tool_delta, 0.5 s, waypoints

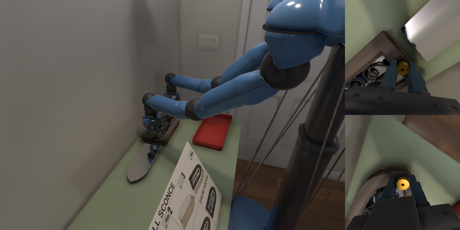R -30 705 1213, 0 100 0, 94 0 35, 34. L -136 705 940, 0 100 0, -94 0 -35, 26. Base. Camera 766, -2 53 85, 100 4 0

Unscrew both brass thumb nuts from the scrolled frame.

R500500500500500554498 L500500500500500554515 B500500500
